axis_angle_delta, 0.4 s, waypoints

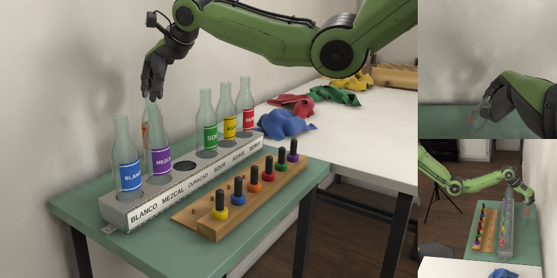R 692 -332 1019, 20 19 -96, 69 -72 0, 18, tips 15 29 124, 22 62 126, 3 62 125, -13 56 122. Base. Camera 330 396 1237, 27 -88 -38, -96 -29 -1

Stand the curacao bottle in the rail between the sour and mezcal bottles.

position: -0.6 0.3 3.8; rotation: -0.08 -0.31 -0.95 0.8; gripper: 0.3; thumb: 0.1 2.1 -0.7; index: -0.1 -1.4 -0.4; middle: 0.1 -0.7 -0.2; ring: 0.0 0.1 0.0
